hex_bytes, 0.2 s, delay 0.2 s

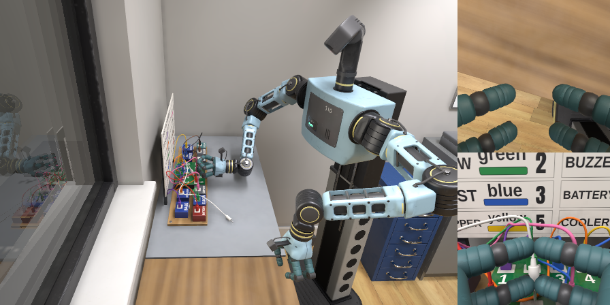R -118 753 1242, -100 -3 -6, -6 0 100, 0, tips 19 -7 109, 19 8 108, -19 8 108, -19 -7 108. L 191 719 640, -11 99 -4, -36 0 93, 27, tips 19 22 109, 19 -21 109, -19 -22 109, -19 21 109. Base. Camera 854, 2 48 88, 100 -4 0

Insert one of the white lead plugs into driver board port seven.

7EA80C8347FA66F7FFCB48008008008008008008008008008007F3801800800800800800800C26800800800800800800800800800800800800800800800
